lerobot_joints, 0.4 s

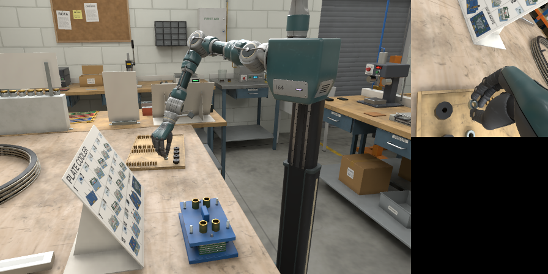R joints 31 102 -87 108 53 4 26, 315 -453 59, 2 0 -100, 97 24 2, 9, tips 14 33 125, 24 60 126, 6 54 125, -10 40 62, -22 40 56. Torso joints 873. Base. Camera 1042 529 545, -67 -67 -32, -71 71 0
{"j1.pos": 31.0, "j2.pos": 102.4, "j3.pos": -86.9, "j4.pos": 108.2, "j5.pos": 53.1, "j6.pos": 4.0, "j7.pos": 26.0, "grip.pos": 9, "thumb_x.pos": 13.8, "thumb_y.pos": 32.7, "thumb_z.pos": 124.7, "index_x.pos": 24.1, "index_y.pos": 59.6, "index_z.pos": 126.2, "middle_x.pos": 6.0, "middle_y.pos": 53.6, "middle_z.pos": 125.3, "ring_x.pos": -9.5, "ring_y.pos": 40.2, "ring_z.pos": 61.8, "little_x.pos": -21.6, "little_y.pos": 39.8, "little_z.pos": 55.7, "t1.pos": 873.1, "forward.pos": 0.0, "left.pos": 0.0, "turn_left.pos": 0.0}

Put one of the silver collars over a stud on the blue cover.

{"j1.pos": 27.3, "j2.pos": 103.8, "j3.pos": -83.1, "j4.pos": 109.3, "j5.pos": 51.3, "j6.pos": 4.4, "j7.pos": 28.8, "grip.pos": 0, "thumb_x.pos": 15.8, "thumb_y.pos": 37.8, "thumb_z.pos": 123.7, "index_x.pos": 23.1, "index_y.pos": 54.8, "index_z.pos": 124.8, "middle_x.pos": 6.0, "middle_y.pos": 52.7, "middle_z.pos": 125.0, "ring_x.pos": -9.5, "ring_y.pos": 41.0, "ring_z.pos": 60.4, "little_x.pos": -21.4, "little_y.pos": 40.6, "little_z.pos": 55.2, "t1.pos": 873.0, "forward.pos": 0.0, "left.pos": 0.0, "turn_left.pos": 0.0}
